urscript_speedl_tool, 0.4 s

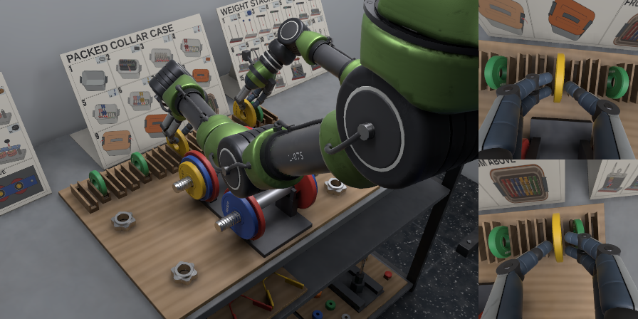R 55 771 1211, -25 93 28, 76 0 65, 18, tips 0 -18 146, 12 17 147, -12 17 147. L -119 771 1062, -24 93 28, 76 0 65, 17, tips 0 17 146, 12 -17 147, -12 -17 147. Base. Camera 870, 2 62 78, 100 -4 0

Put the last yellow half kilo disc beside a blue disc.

speedl(in_tool([0.000, -0.001, 0.004, 0.00, 0.00, 0.00]), a=5) # right
rq_move(255) # right
set_thumb([0.000, 0.004, 0.000]) # right
set_index([0.000, -0.014, 0.000]) # right
set_middle([0.000, -0.011, 0.000]) # right
speedl(in_tool([-0.001, 0.001, 0.003, 0.00, 0.00, 0.00]), a=5) # left
rq_move(255) # left
set_thumb([0.000, -0.004, 0.000]) # left
set_index([0.000, 0.014, 0.000]) # left
set_middle([0.000, 0.014, 0.000]) # left
set_base([0.000, 0.000, 0.000])
